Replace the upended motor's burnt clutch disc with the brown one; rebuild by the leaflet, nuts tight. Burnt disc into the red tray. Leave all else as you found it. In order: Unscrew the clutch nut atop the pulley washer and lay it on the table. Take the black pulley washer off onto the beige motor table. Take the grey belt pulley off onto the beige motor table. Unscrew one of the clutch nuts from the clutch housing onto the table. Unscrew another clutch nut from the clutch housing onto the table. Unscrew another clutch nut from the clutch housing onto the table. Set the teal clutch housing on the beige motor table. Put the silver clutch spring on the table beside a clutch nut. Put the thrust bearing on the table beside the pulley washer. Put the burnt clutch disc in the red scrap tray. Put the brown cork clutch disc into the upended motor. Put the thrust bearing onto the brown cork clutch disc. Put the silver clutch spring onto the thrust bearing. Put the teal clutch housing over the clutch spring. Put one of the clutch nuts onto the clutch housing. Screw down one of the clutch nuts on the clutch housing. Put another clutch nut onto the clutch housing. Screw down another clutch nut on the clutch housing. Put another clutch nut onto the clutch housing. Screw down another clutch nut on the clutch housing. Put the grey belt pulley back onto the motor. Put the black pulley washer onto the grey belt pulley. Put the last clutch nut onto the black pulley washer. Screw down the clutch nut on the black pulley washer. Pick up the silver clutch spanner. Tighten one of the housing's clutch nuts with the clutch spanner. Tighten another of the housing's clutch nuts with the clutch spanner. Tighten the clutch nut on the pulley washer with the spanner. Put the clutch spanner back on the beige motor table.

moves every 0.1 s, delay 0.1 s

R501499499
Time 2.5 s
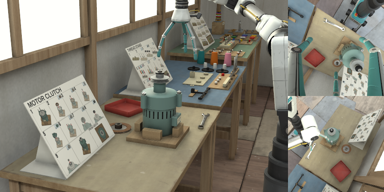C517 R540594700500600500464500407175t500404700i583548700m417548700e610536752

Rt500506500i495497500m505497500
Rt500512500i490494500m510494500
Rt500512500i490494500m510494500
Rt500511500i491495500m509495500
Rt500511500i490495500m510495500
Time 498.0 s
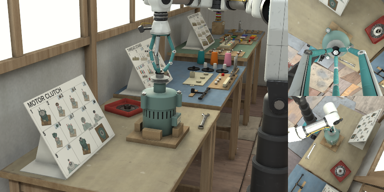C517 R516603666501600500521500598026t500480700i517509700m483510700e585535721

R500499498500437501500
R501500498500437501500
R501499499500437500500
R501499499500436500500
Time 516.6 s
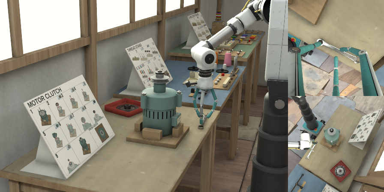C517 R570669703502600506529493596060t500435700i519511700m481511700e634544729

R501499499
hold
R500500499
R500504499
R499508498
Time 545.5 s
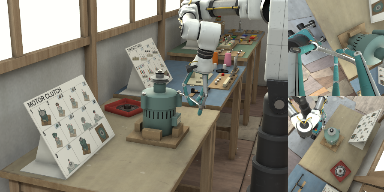C517 R548627626487597521477477594038t500436700i506502699m495502699e554544698

R502499499501498500500t500500499i495499498m505498498
R504500500502496499500t500498499i493499498m506498498
R507501502503494497500t500498499m507498498
R508501502503494496500t500499499i495500498m506499498
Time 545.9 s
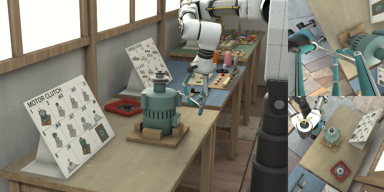C517 R548627626487597521475476594038t500435700i505502699m495502699e554544698

R508501502503493496500i497500499m503500499
R508501502504493497500t500500499i498500499
R507501502503494497500t500501500m502500499
Rt500501501
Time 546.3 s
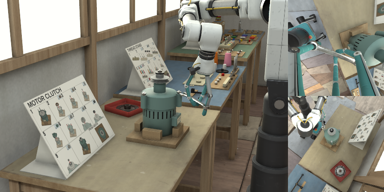C517 R551628627490597524466474590038t500435699i505502699m495501699e553543697

R502499501t500502502i496500499m504501499
R501499503501499500500i494500498m506501498
R500499504t500501501i492500498m508500498
R499499504i493500498m506500498
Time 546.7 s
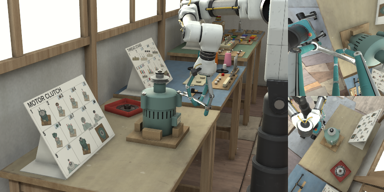C517 R552628629491596525463474589038t500436700i505502699m495502699e553543697

R498499503500499500500t500499499i496499499m503499499
R498499501t500498499i497499499m502499499
R497499500t500498499
R497499498t500499499
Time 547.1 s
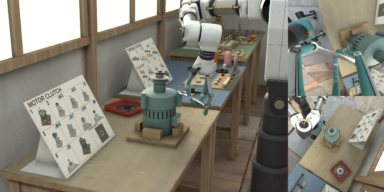C517 R551628630490596525461473588039t500435700i505502699m495502699e555543699

R495499497t500500499i494500498m504500499
R494499496500501501500i493500498m506500498
R493499496500503501500t500501500i492501498m508500498
R493499496500505500500t500501501i497500499
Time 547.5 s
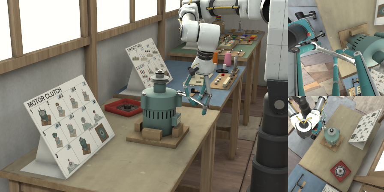C517 R550628630490596525462473588038t500435699i504502698m494501699e554542699

R493499498500506500500t500502501i498500499
R492499499500507500500
R494499500500506500500
R497499500
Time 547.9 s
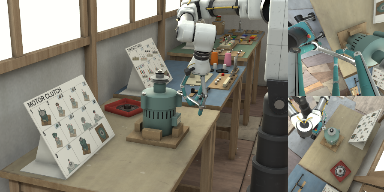C517 R547628629492596525468474591038t500436700i505502699m494502699e554543698

hold
hold
hold
R498499500501502500500
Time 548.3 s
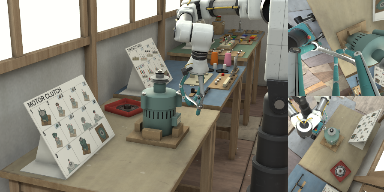C517 R546628630493597525471474592038t500436700i505503699m495502699e554543698

R495499502501503500500
R494499503501504500500
R494499503500504501500
R492499501500507501500
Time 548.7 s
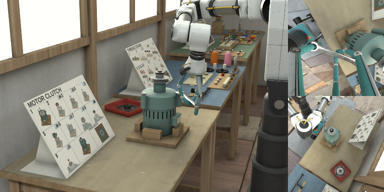C517 R545628631494596526475473593038t500436700i506503699m495502699e554543699

R488499498500512500500
R484499496500516500500t500499500i497499499m502499499
R479499496500520500500
R478499497500522500500m503500498
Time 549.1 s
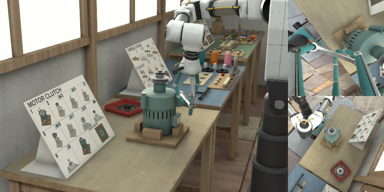C517 R540628631498596526489473596038t500435700i506502699m495502699e554544698

R477499498501523500500t500500499m505500498
R477499499501523501500t500501499m507501498
R476499501500523501500m508501498
R477499503500523501500
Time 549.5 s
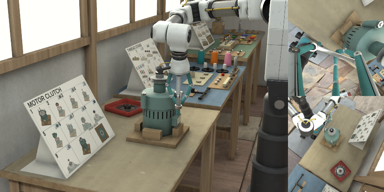C517 R533628631505596527515473595038t500435699i505502699m495502698e552545696

R477499505500523500500
R477499506500523500500
R477499508500524500500e501499501
R477499510501524501500
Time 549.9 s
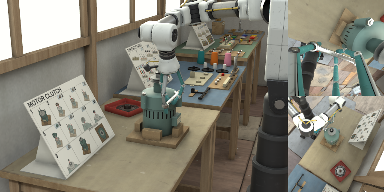C517 R527628632511596524537473589037t500436699i506502699m495502698e552546695

R478499511501524501500
R480499512501522501500
R483499511500519500500t500500501m503499499
R487499510500516500500t500501501m504498498
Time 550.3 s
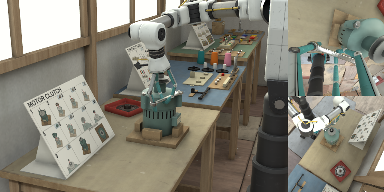C517 R520629636518596520561473574037t500436699i506502699m495502699e553546696

R490499508500513500500t500501501m505498498
R493499506t500500501m507499498
Rt500499500
Rm508500498
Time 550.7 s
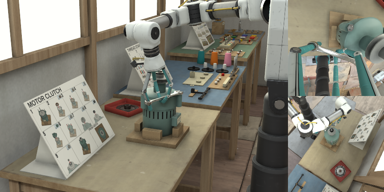C517 R517628638520596518570473567038t500436700i506502699m495502699e554547697

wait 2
R501499499501498500500
R504499496501494500500
R504499493501494500500
R502499492500496500500m503499498
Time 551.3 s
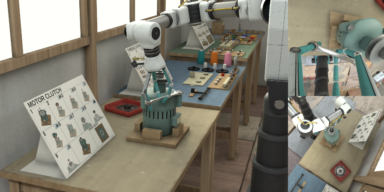C517 R517628638519596519568473569038t500435700i506502699m495502699e553547697

R500499490500498500500
R497498488500498500500m504500498
R495497485m506499498
R494496484m507500498
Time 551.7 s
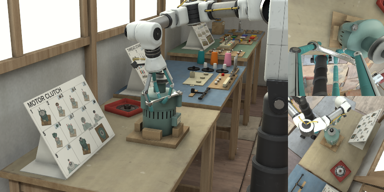C517 R517628635518596520565473571038t500435700i505502699m495502698e552547695

R496497488m508500498
hold
Rm502499499
Rm501499499
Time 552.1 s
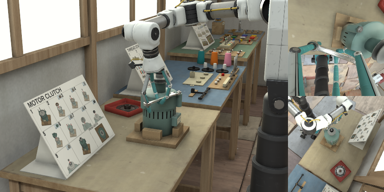C517 R515628631518596520564473572038t500435700i507502699m497502698e549547691

hold
R501497498i495500498m503499498
R501491498i492500498m505499498
R502484498500499500500i492501498m507499498
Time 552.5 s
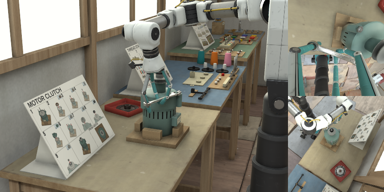C517 R515628631518596520564473572038t500435700i506502699m495502698e549547691

R506484496500495500500i496500499m506500499
R510489494500491500500i498500499m504500499
R516494491500486500500m503500499
R520497489500482500500
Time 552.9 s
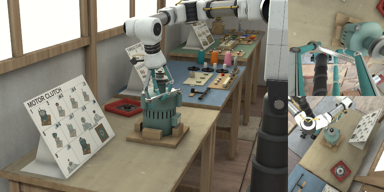C517 R517623630517596520561474575038t500435700i505502699m495502699e549544692

R524498489501480500500i495499499m504499499
R526499490501479500500i493499498m506499498
R527499491501479499500i492500498m507499498
R527499492500478499500i494500498m506500498
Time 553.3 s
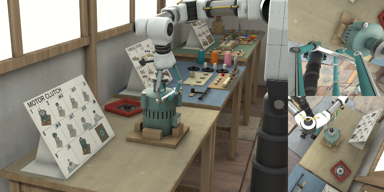C517 R524623627511596524542473587038t500435700i505502699m495502699e549544691

R527499494500478499500i497500499m504500499
R527499495500478500500i498500499m503500499
R527499497500479500500m502500499
R528499498500479500500i496500498m504499498
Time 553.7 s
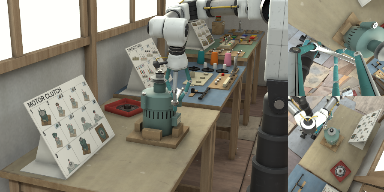C517 R533623625505596526517473595038t500435700i505502699m495502699e549543692

R528499499500479499500i494499498m506499498
R528499500500479499500i493500498m507499498
R525502501500480500500i496500499m505500499
R523505503500482500500i497500499m503500499
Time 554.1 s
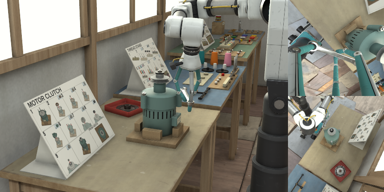C517 R542623625498596526491473596038t500435700i505502698m495502698e550542693

R519510503501485500500m502500499
R514513502501489499500i497500499
R508511500i496499499m504499499
Ri494499498m506499498
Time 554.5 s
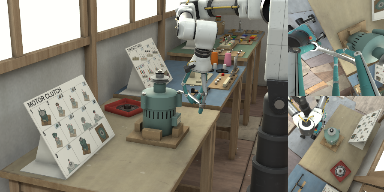C517 R548625626493596526474473593038t500435700i505502699m495502699e551543695

Ri493499498m507499498
Ri494500498m507500498
Ri497500499m504500499
Rm503500499
R503499500500497500500i498500499m502500499
R506500501500495501500
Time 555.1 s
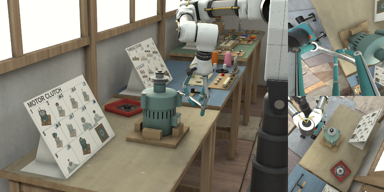C517 R549628627493596526471473592038t500435700i505502699m495502699e551544695

R508501503500493501500i496500499m504499499
R509501503500493500500i493499498m506499498
R508501503500493500500i493500498m507499498
R508500503500493500500m506500498
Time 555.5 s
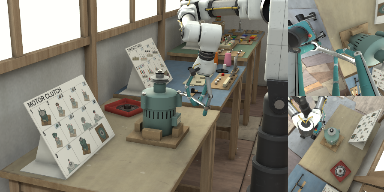C517 R552628628490596525464473590038t500435700i505502699m495502699e553544696

R505500504500495500500i497500499m503500499
R503499505501496500500
R499499505i498500499m502500499
R498499504
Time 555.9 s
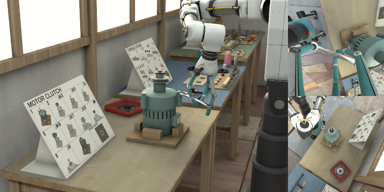C517 R553629629489596524458473587038t500435700i505502699m495502699e554543698

R498499502i495499498m504499498
R498499501i493499498m506499498
R497499499i493500498m507499498
R496499498i494500498m504500499
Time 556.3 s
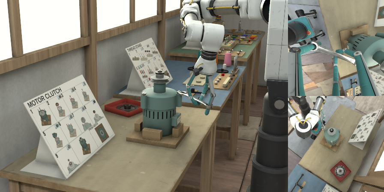C517 R552629631489596525457473586038t500435700i505502698m495502698e555543700

R495499497500501500500i497500499m503500499
R494499496500502500500i498500499
R493499496500503500500
R493499496500505500500m506500498
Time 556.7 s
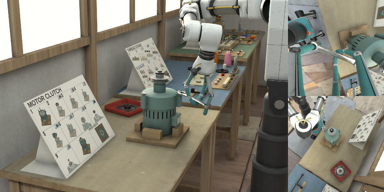C517 R551628631489596525458473587038t500434700i505502698m494502699e555542699

R492499498500506500500m507501498
R492499499500507501500m508501498
R495499500500505501500
hold
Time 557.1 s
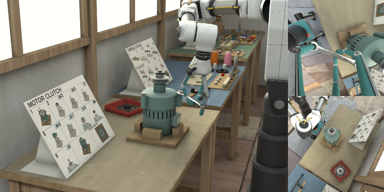C517 R548628630491596525465473590038t500435700i505502698m494502699e555543699

R500499499
hold
hold
R498499500500502500500
R495499502500503500500
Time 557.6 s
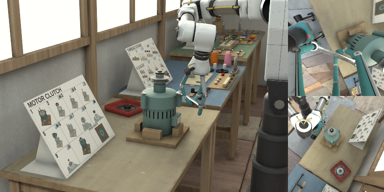C517 R547629630491596525467473591038t500435700i505502698m494502699e555543699

R494499503500504500500
R494499502501504500500
R492499500501507500500
R488499497501512500500
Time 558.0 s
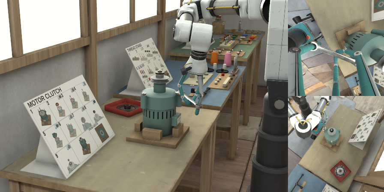C517 R545628632492596526472473592038t500435700i505502698m495502698e556543700

R483499496500516500500m503499499e496499495
R478499495500520501500m505499499
R473499495500523501500m506499498
R472499497500525501500m508500498
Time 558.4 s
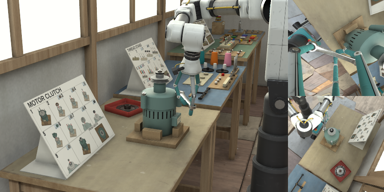C517 R541629631498596527489473596039t500434700i505502698m495501699e554543698

R472499499500525501500m508501498
R473499500500525500500
R476499501501522500500
R479499502501519501500
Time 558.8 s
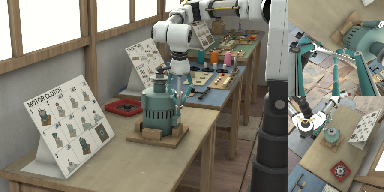C517 R533629631505596526515473595038t500434700i505502698m495502699e552545696

hold
R490498501500508501500
hold
hold
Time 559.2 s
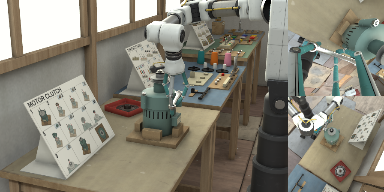C517 R530629631508596526525473593038t500435700i505502698m495502699e552545695

R495499501
R494499501
R491499502501508500500
R487499503501512500500
R485499504501513501500
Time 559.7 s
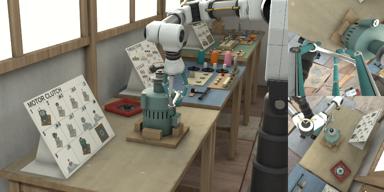C517 R530629631508596526526473593038t500434700i505502698m495502699e552545695

R486498504500512501500
R489498503500509501500
hold
Rm503500498
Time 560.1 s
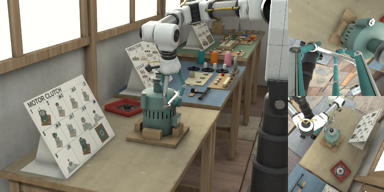C517 R527629632510596525535473590038t500434700i505502698m495502699e552546695

Rm504500498
Rm505500498
R494499502501505500500m507500498
R491499503501508500500
R488499504501511500500m508500498
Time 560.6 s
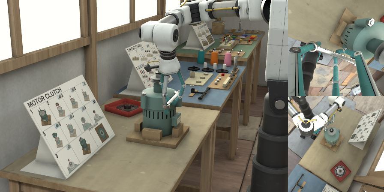C517 R527629632511596524536473589039t500434700i505502698m494502698e552546695

R486498505500513501500
R486498506500512501500
hold
R492499503501507500500
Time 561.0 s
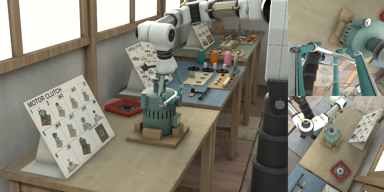C517 R525629633513596523544474586038t500435700i505502698m495502699e552546696

R493499503
hold
hold
R490498505501509500500
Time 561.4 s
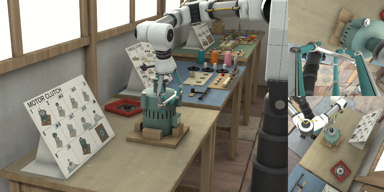C517 R525629633513596523545473585038t500435700i505502698m495502699e552546695

R487498506501512500500
R487499507501513500500
R488499506500511501500
R488498506501510501500m503499499
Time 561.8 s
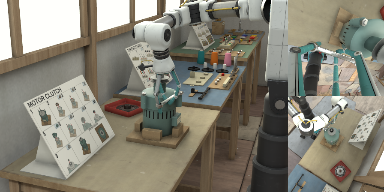C517 R524629633515596522550473582038t500435700i506502698m495502699e552547695

Rm503499498
Rm504499498
Rm505499498
Rm507499498
R489499506501508501500m507500498
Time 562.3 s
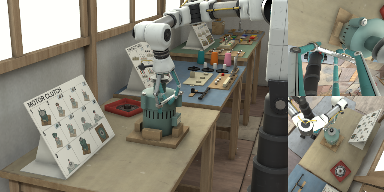C517 R523629633515596522550473582038t500435700i506502698m495502698e552547696

R493499504501504501500
R497498502501500501500
R501498499501497500500
R505498497501495500500
